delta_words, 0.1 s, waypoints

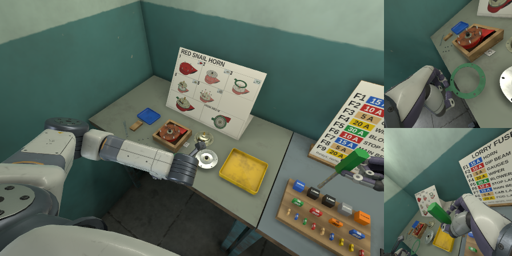R 374 384 219, -83 31 46, 48 0 88, 12, tips 15 28 124, 15 63 125, 7 45 63, -10 43 56, -22 42 51. L -88 619 323, 3 100 5, 78 1 -62, 3, tips 17 -33 106, 18 -59 109, 6 -44 67, -10 -41 59, -22 -41 54. Base. Head 24 48. Camera 645, 0 74 67, 100 0 0

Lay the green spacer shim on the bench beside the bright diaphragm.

R up 1 tipaway 0 close 12t501513496i502488497r500500500l500500500 L down 25 near 5 ccw 4 close 3t500498498i501505498m500500500r500500500l501500500 B500500500 E499500
